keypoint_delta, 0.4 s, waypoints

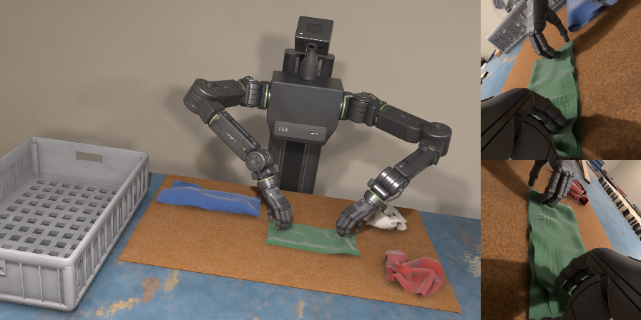R 198 791 1298, -1 100 0, 71 1 -70, 40, tips 13 12 104, 18 65 105, 3 66 105, -10 65 103, -24 68 91. L 417 791 1280, -1 100 0, 96 0 30, 41, tips 13 -13 105, 18 -65 105, 4 -66 105, -10 -66 102, -23 -68 92. Base. Camera 807, 4 41 91, 99 -10 0

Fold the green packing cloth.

R490445510497500503503500497t500500500i500500500m500500500r500500500l500500500 L513446503505499502497499499t500500500i500500500m500500501r500500500l500500500
